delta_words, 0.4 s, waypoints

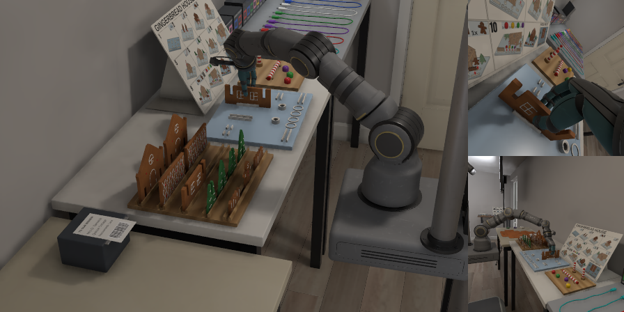R 23 833 1793, 1 100 1, 33 -1 94, 19, tips 12 23 104, 18 55 105, 4 55 105. Base. Camera 1734, -1 51 86, 100 2 0

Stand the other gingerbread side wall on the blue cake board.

R left 9 up 49 near 35 ccw 7 open 1t500499500i500500500m500500500 B500500500
